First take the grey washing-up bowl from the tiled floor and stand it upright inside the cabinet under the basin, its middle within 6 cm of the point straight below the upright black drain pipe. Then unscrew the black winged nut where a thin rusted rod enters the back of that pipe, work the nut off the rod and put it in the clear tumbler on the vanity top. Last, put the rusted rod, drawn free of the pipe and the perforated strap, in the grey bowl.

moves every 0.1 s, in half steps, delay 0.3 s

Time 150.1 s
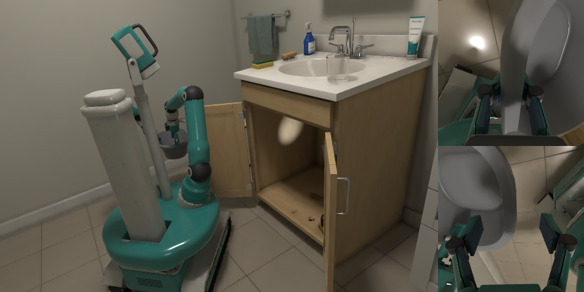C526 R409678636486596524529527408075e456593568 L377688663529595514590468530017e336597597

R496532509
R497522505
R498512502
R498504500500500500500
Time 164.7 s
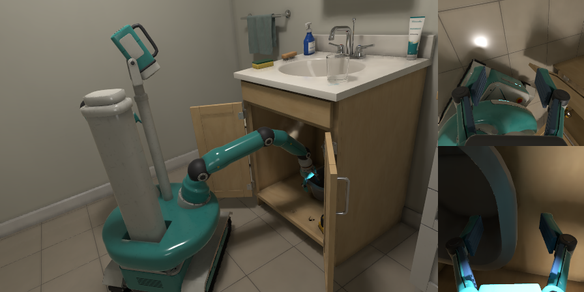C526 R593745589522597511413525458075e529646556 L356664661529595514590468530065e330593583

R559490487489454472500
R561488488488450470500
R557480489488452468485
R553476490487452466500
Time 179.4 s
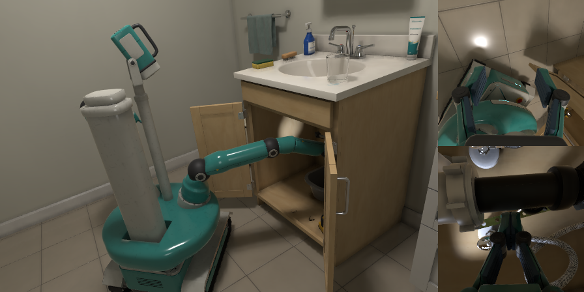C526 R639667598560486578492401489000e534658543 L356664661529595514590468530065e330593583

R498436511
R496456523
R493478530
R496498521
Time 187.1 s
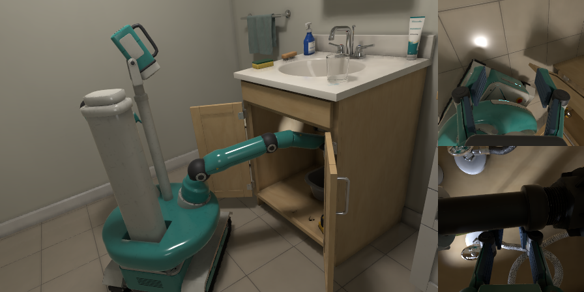C526 R637662605562486578491401489020e533652546 L356664661529595514590468530065e330593583

R500496498500500500512
hold
hold
hold
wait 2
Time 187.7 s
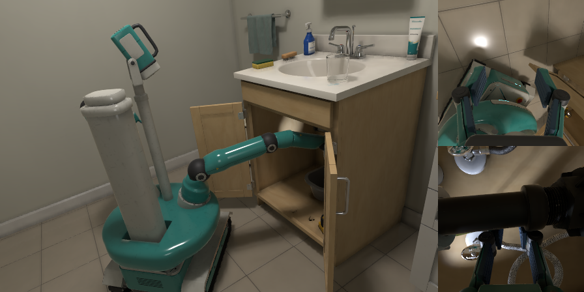C526 R637662605562486578491401489025e533652546 L356664661529595514590468530065e330593583

R499500496
R494500489
R492498479500500500512
R493500475
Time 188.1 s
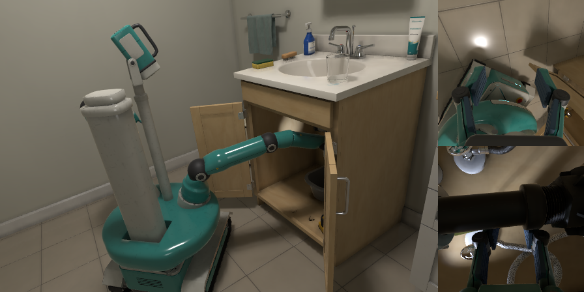C526 R637662604562486578491401489032e533652545 L356664661529595514590468530065e330593583

R502508477500500500523
R507516484
R512518490
R515518495
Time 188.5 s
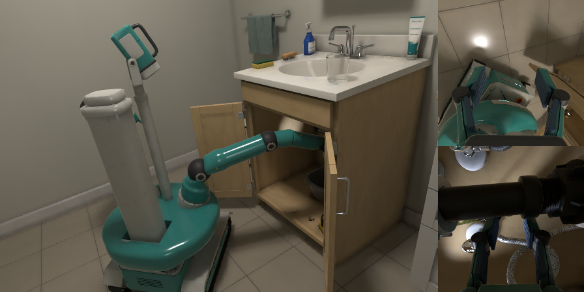C526 R636662600562486577491401489043e533649543 L356664661529595514590468530065e330593583

R512512498
R504506499
hold
hold
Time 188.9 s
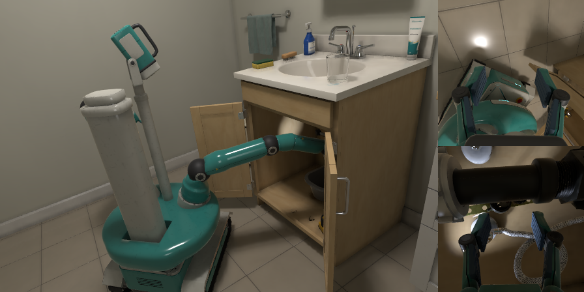C526 R639667598562487578492401490055e534657543 L356664661529595514590468530065e330593583

hold
hold
R503498504
R504498509500502500497
R505498515500504500500
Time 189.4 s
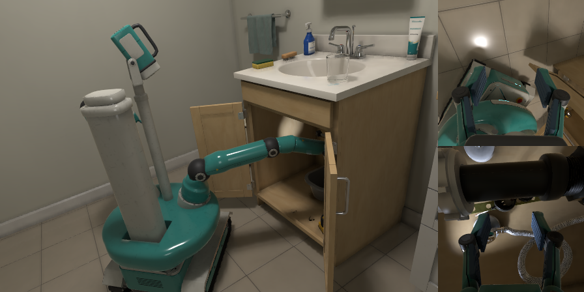C526 R639667598562486578491401489055e534657543 L356664661529595514590468530065e330593583

R508498519500506500500
R510500521500508500500
R508500523500508500500
R507496517500506500500
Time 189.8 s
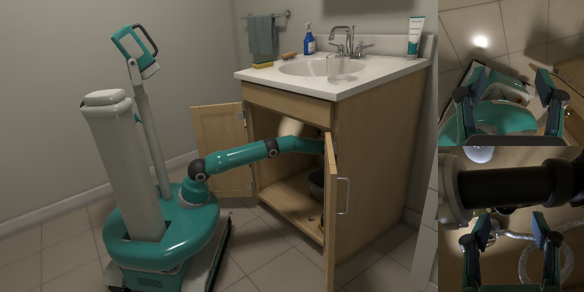C526 R640667602564487576491401490052e534659545 L356664661529595514590468530065e330593583

R506498509
R501498508
R500496508502500500500
hold
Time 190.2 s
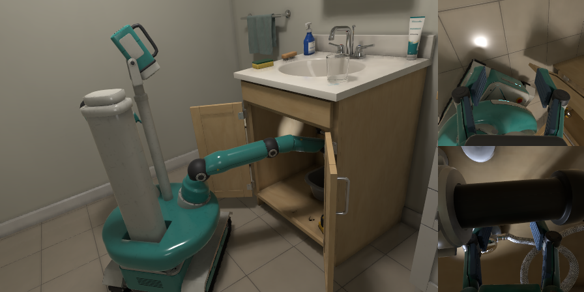C526 R642668604567487573491401491052e534660548 L356664661529595514590468530065e330593583

R499494506502498500460
R499496506502498500460
R499496506502500500460
R497494507502500498460
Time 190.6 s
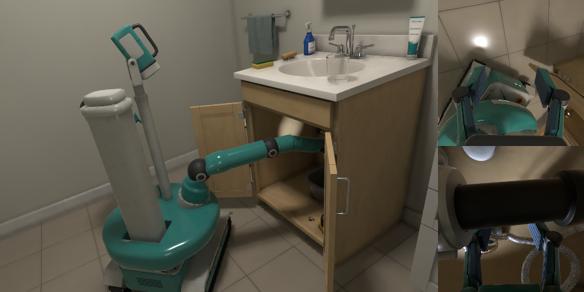C526 R642668605567487573492401491051e534660548 L356664661529595514590468530065e330593583

R497492507502498498460
R498498509502498500490
R500498508502498500490
R500496510500498498490
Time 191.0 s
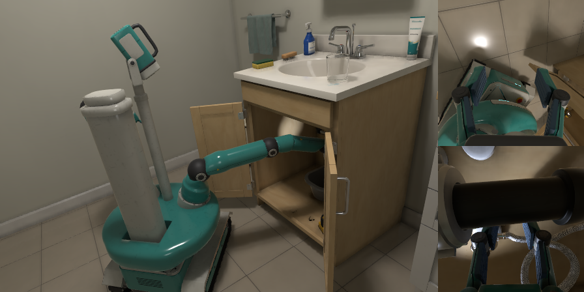C526 R642667604567487573491401490031e534659548 L356664661529595514590468530065e330593583

R502498510500500498490
R501498508500500498490
R501498508500500500490
hold
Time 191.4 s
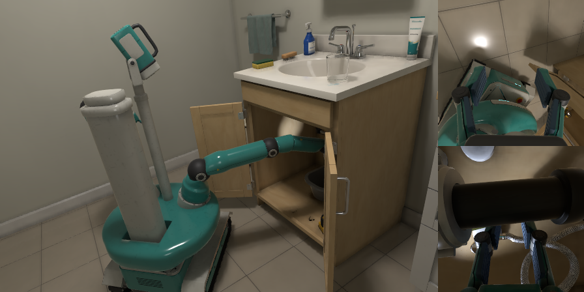C526 R642667604567486573491401489027e534660548 L356664661529595514590468530065e330593583

hold
R500500508500498498500
R497500505
R494500501500494498500
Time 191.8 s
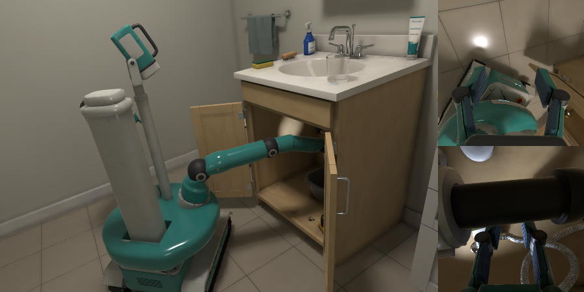C526 R642667604567486573491401489027e534660548 L356664661529595514590468530065e330593583

R491496496500492500500
R490498488500490500500
R486494480500488500500
R484500479500488500500
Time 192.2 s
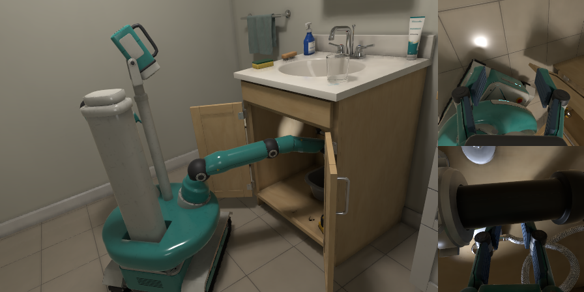C526 R640668604564486576491401489027e534660547 L356664661529595514590468530065e330593583

R482496479500488500500
R479498477500486500500
R477496476500484500500
R475498476500484500500
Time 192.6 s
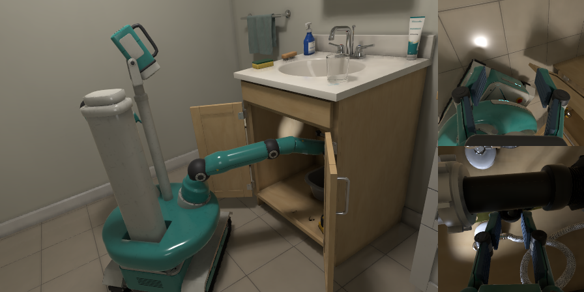C526 R637668600558486580492401489027e535659543 L356664661529595514590468530065e330593583

R471496475500482498500
R468494471500484498491
R468496471500486500482
R479494484
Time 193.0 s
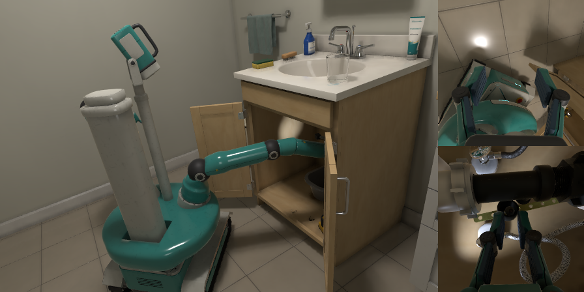C526 R632667595548486586493401488018e535658538 L356664661529595514590468530065e330593583

hold
hold
R500498500
R500498498500500500519
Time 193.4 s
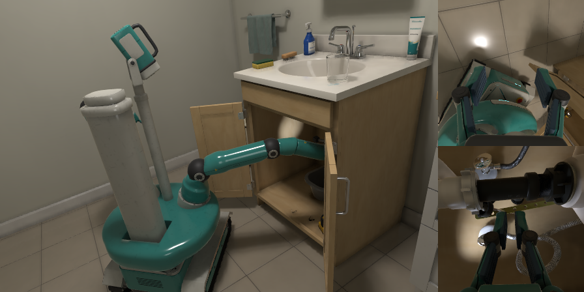C526 R628667591543486589494401488000e534654535 L356664661529595514590468530065e330593583

R502500500500502500500
R504504499499504496538
R509512502500506492500
R513518502500510490537
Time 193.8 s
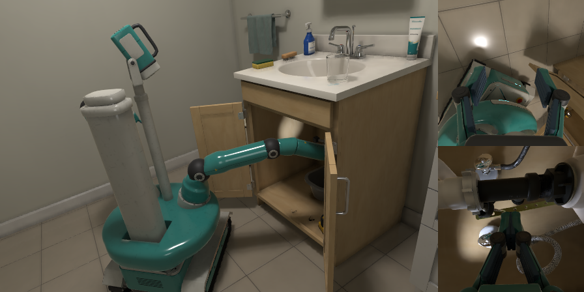C526 R628668591544486589494401488008e534654535 L356664661529595514590468530065e330593583

R515524505500514488500
R517526505499518484500
R518526511499518484500
R516518517501516484500
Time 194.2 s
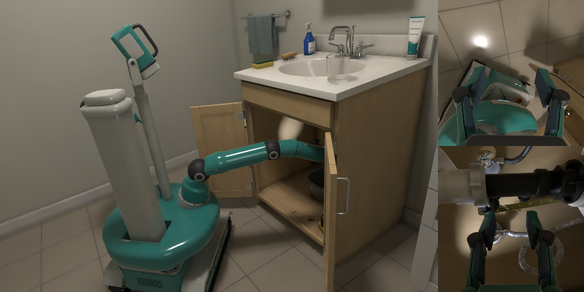C526 R631672592550483585484402489050e535657537 L356664661529595514590468530065e330593583

R512512520501514486500
R510510519500512488500
R509504515500510492500
R504502511499506494500
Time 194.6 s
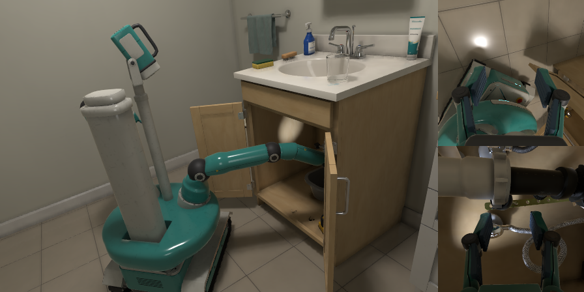C526 R634676595557476579472404491050e535663540 L356664661529595514590468530065e330593583

hold
R502498500
hold
R500498500
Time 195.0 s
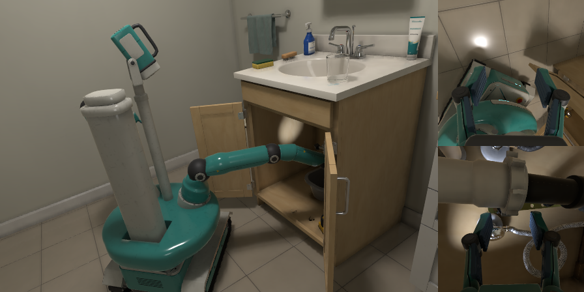C526 R635677597558475577468405493050e535665542 L356664661529595514590468530065e330593583

hold
hold
R500496502
R501496506502500500497
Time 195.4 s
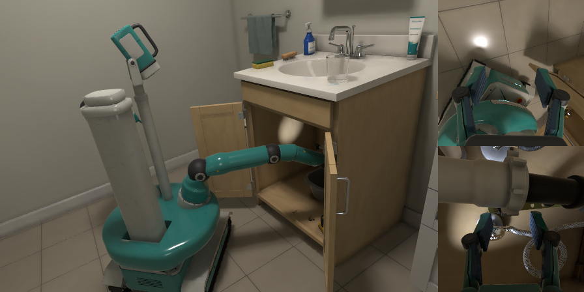C526 R635677597559475577468405493050e535665543 L356664661529595514590468530065e330593583

R504496511
R505496515500500500496
R506494519
R506494519
R503496514
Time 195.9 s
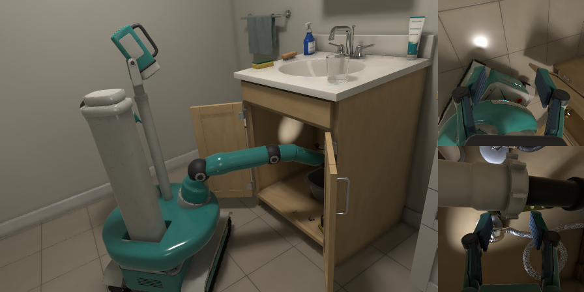C526 R636677600558474577468406492046e535667544 L356664661529595514590468530065e330593583

R501494508
hold
hold
R500496500500500500460
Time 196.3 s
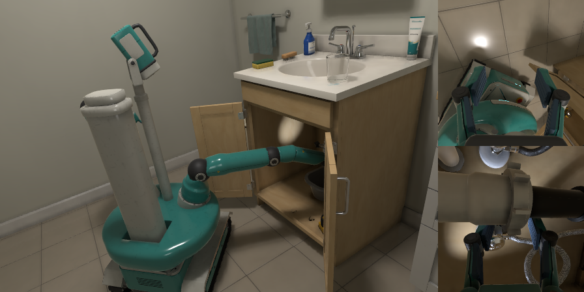C526 R637676603558474577468406493046e535670546 L356664661529595514590468530065e330593583

R500498500500500500460
R500498500500500500460
R500498498500500500463
hold
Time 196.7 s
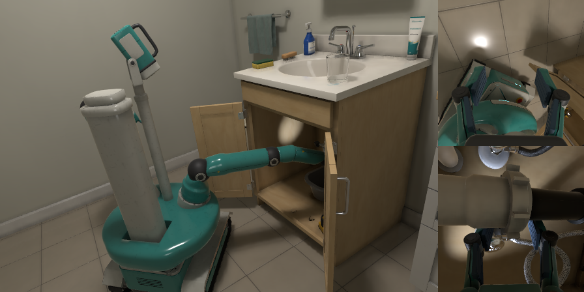C526 R637676603558474577468406493042e535671546 L356664661529595514590468530065e330593583

hold
hold
hold
R500496500
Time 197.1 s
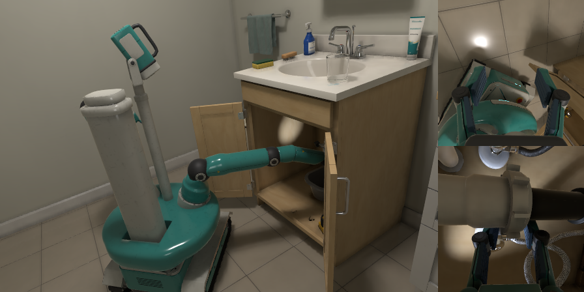C526 R637676603558474577468406493032e535670546 L356664661529595514590468530065e330593583

R502494500500502502500
R504490497
R503486495499500504500
R505486493495500507500
R504482489494498509500
R501482482492492512500
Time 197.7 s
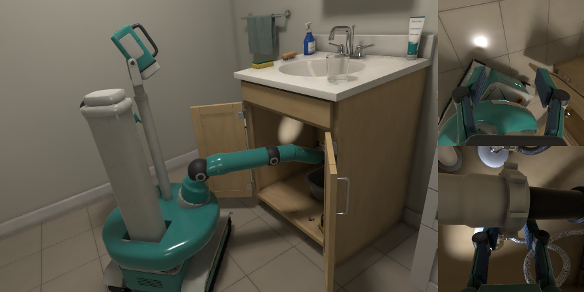C526 R637675602559476577470405493032e535668546 L356664661529595514590468530065e330593583

R496486476491488516500
R491490475493486518500
R485490474493484518500
R477498474495484515500
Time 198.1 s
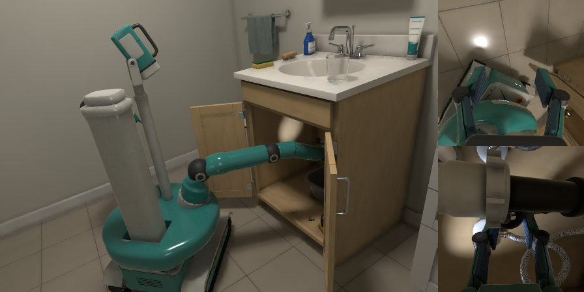C526 R638673599557485581479402497032e535663543 L356664661529595514590468530065e330593583

R469496473496486513500
R464500472499488514500
R460504471501490518500
R455508468502494522500
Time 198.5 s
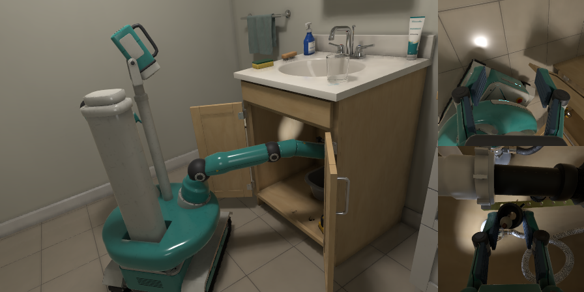C526 R633672594550495587490400499032e535657538 L356664661529595514590468530065e330593583

R451508468502498524500
R447510467503504526500
R447514465506510529500
R449522457508516533500
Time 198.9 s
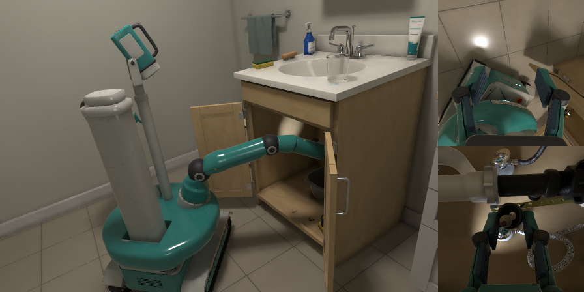C526 R624673587546501589506400498032e531643532 L356664661529595514590468530065e330593583

R454532450511522537500
R460532449511528539500
R463526454511532537500
R466518458509532537500
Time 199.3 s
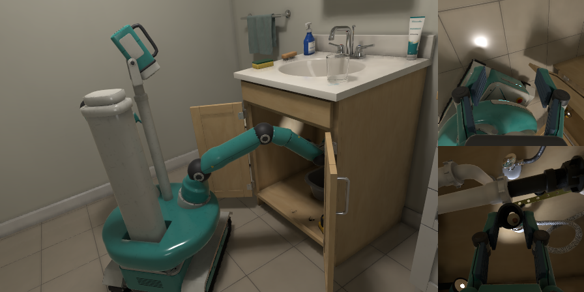C526 R613678578556507583528405489032e525629528 L356664661529595514590468530065e330593583

R466512462507532537500
R467506466505534536500
R465502468503536536500
R463498468503536536500
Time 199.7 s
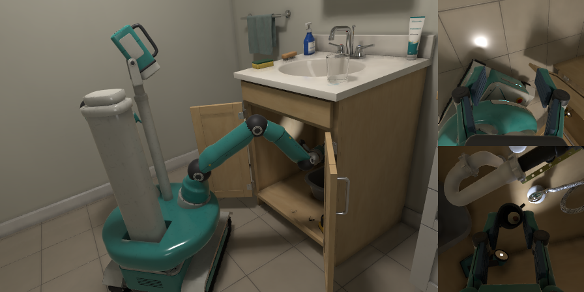C526 R605683568570519569549417474032e517618527 L356664661529595514590468530065e330593583

R460494469504536534500
R457492467504536534500
R455490466504538534500
R451488465504538534500
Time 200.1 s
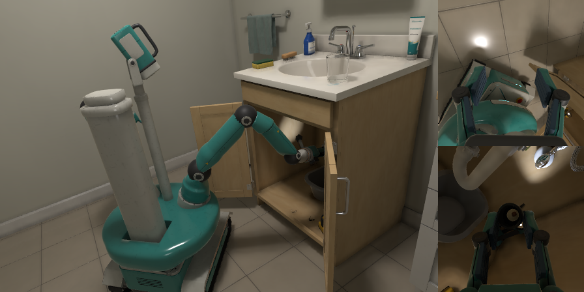C526 R597683562579537549559432456032e506606528 L356664661529595514590468530065e330593583

R448484461504536534500
R445480457504536534500
R445480457506534531500
R458484469504526524500
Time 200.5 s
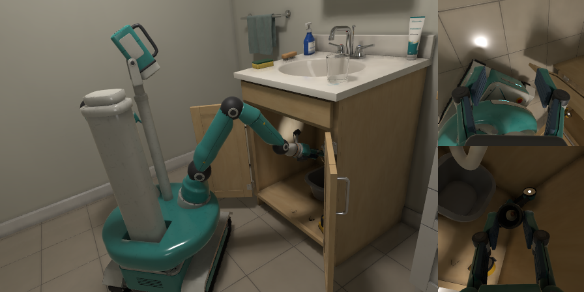C526 R587681554578555529559449438032e492597529 L356664661529595514590468530065e330593583

R472488479503516516500
R481490483502510512500
R482488481502510510500
R483488483502510510500
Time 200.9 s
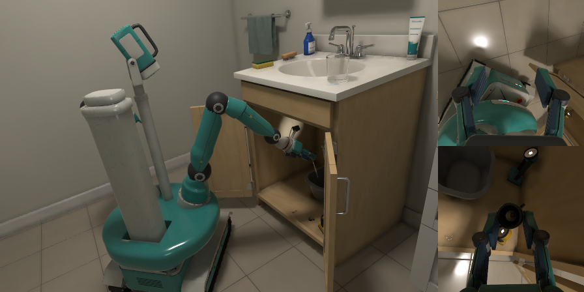C526 R577678547572568517554461425032e482592528 L356664661529595514590468530065e330593583

R481488485504510509500
R474486479505512513500
R452478460508520523500
R431466446512528532500
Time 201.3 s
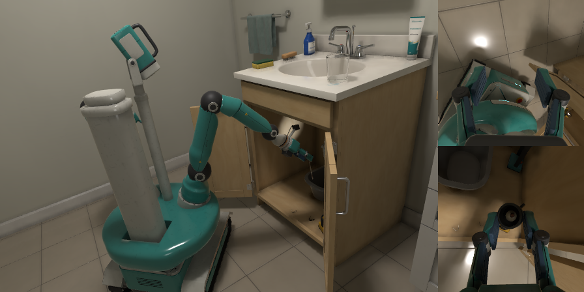C526 R573676543568573512550466420032e477590527 L356664661529595514590468530065e330593583

R419460438515530534500
R415458437513528534500
R413456439512526532500
R414456443511524528500
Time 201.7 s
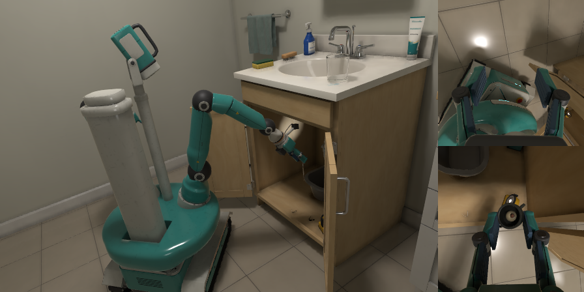C526 R562671535556582508542480411032e465587527 L356664661529595514590468530065e330593583

R422458454508520521500
R436464463505516515500
R455476476504512511500
R473486485501508508500
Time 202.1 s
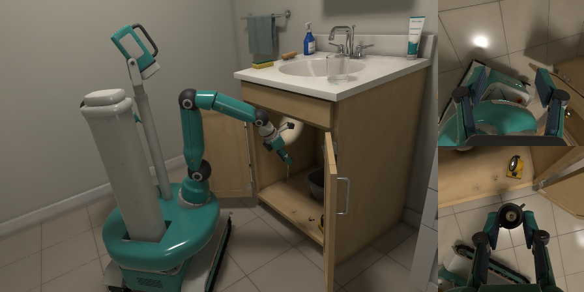C526 R542661522538592508526497403032e453586534 L356664661529595514590468530065e330593583

R488492492
hold
hold
hold
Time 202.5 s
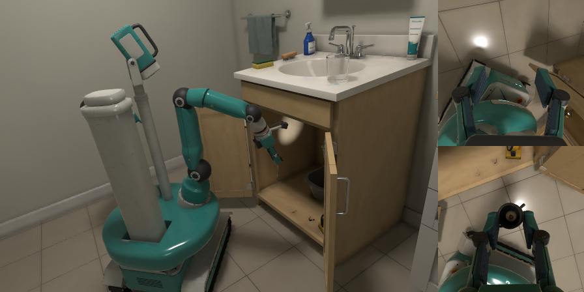C526 R535658518534594507520500402032e450586538 L356664661529595514590468530065e330593583

hold
R500500498
hold
R500500498
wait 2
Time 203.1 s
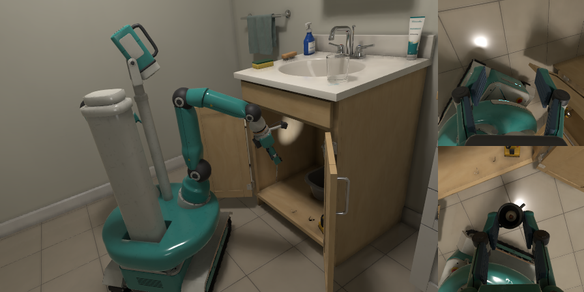C526 R535658518533594507520500402032e450586538 L356664661529595514590468530065e330593583

hold
R500496500 L500496500
R500490500e500492500 L500490500e500492500
R500482500e500484500 L500484500e500484500
R500476500e500478500 L500478500e500478500
R500472500e500474500 L500472500e500474500
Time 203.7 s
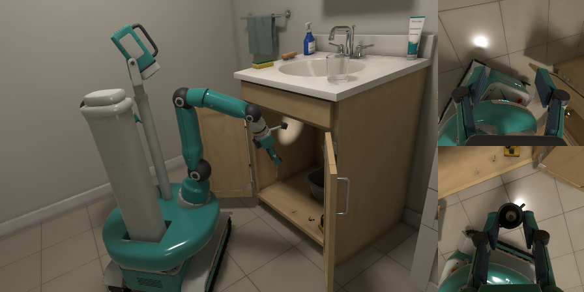C526 R535658518533594507520500402032e450585538 L356663661529595514590468530065e330593583

R500466500e500466500 L500464500e500466500
R500460500e500460500 L500458500e500460500
R500454500e500458500 L500454500e500458500
R500448500e498458502 L500448500e500458498
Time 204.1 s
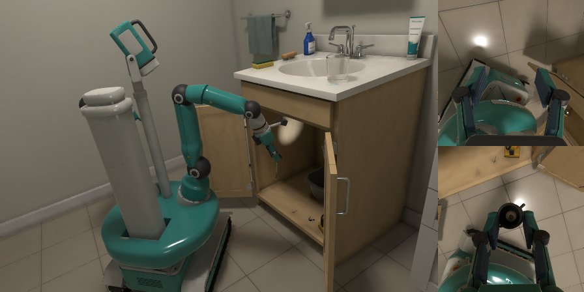C526 R535652518533594507520500402032e450580538 L356657661529595514590468530065e330587583

R500446500e498458502 L500446500e500458498
R500450500e500458502 L500450500e500458498
R500456500e500458500 L500456500e500458500
R500456500e500458500 L500456500e500458500
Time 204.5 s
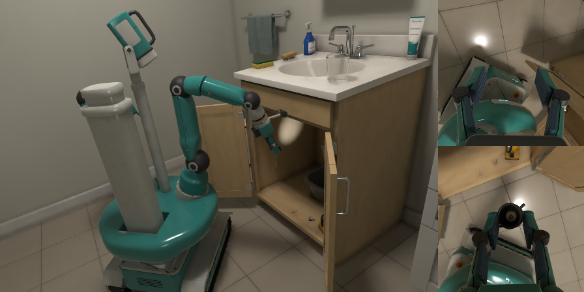C526 R535643518534594507520500402032e450571538 L356648661529595514590468530065e330578583

R500456500e500458500 L500456500e500458500
R500458498e500458500 L500458500e500458500
R500458498e500458502 L500458498e500458500
R500456500e500458500 L500456498e500458500
